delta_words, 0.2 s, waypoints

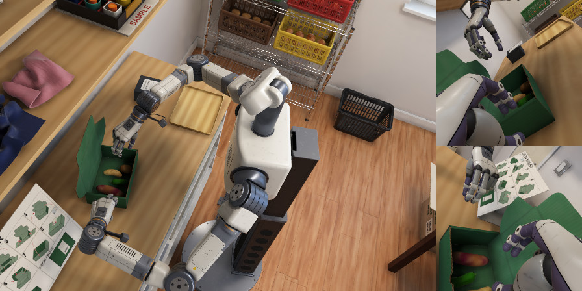R -177 1313 934, -15 98 -15, -61 -21 -76, 45, tips 15 17 124, 24 77 125, 6 77 126, -10 40 66, -21 39 59. L -195 1385 705, 3 90 44, -7 44 -90, 34, tips 15 -22 124, 23 -71 125, 6 -72 126, -10 -40 66, -21 -39 59. Base. Camera 2366, 12 79 60, 99 -15 0

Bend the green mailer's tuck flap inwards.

R left 1 up 22 near 8 tipnear 3 cw 9 tipleft 1 open 1t500500500i500501500m500500500r500500500l500500500 L right 0 tipaway 0 close 1t500500500i500500500m500501499r500500500l500500501 B500500500
